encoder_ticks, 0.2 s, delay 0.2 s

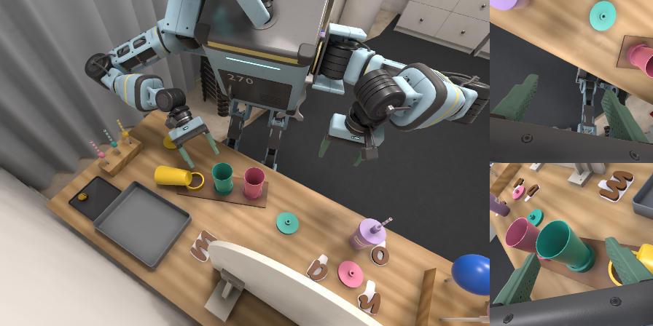R joints 78 57 -70 142 -142 48 -120, 414 -82 148, 50 66 -55, 61 -73 -32, 82. L joints 135 65 -84 122 110 -106 60, 388 300 292, 0 1 -100, 0 -100 -1, 80. Torso joints 417. Base. Camera 814 147 814, -53 -12 -84, -28 96 4
2937,2700,1250,3667,427,2599,683,82,3589,2785,1089,3434,3302,847,2733,80,417,0,0,2048

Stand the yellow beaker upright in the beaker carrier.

2962,2736,1305,3669,557,2693,868,82,3590,2784,1089,3434,3302,846,2734,80,416,0,0,2048
